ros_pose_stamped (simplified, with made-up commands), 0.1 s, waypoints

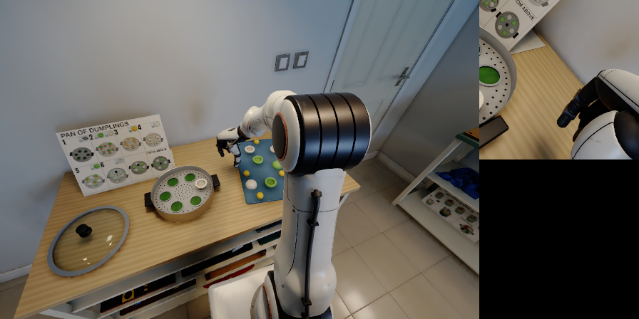R 647 -2 131, 0 1 -100, 89 45 1, 48, tips 21 19 176, 21 114 178, 9 62 105, -14 57 94, -30 55 84. Base. Camera 20 133 748, 69 -20 -70, -29 -96 0
pose: {position: {x: 0.6474, y: -0.0017, z: 0.1307}, orientation: {x: -0.523, y: -0.852, z: -0.003, w: 0.000}}
gripper: {position: 0.0477}
thumb: {thumb_x: 0.0211, thumb_y: 0.0189, thumb_z: 0.1763}
index: {index_x: 0.0211, index_y: 0.1141, index_z: 0.1781}
middle: {middle_x: 0.0092, middle_y: 0.0616, middle_z: 0.1052}
ring: {ring_x: -0.0140, ring_y: 0.0570, ring_z: 0.0938}
little: {little_x: -0.0300, little_y: 0.0551, little_z: 0.0845}
base: {forward: 0.0000, left: 0.0000, turn_left: 0.000}

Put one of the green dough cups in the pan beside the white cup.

pose: {position: {x: 0.6801, y: -0.0975, z: 0.1226}, orientation: {x: -0.507, y: -0.862, z: 0.000, w: 0.000}}
gripper: {position: 0.0473}
thumb: {thumb_x: 0.0212, thumb_y: 0.0190, thumb_z: 0.1763}
index: {index_x: 0.0211, index_y: 0.1143, index_z: 0.1781}
middle: {middle_x: 0.0093, middle_y: 0.0617, middle_z: 0.1053}
ring: {ring_x: -0.0142, ring_y: 0.0578, ring_z: 0.0930}
little: {little_x: -0.0303, little_y: 0.0558, little_z: 0.0837}
base: {forward: -0.0005, left: 0.0002, turn_left: 0.000}
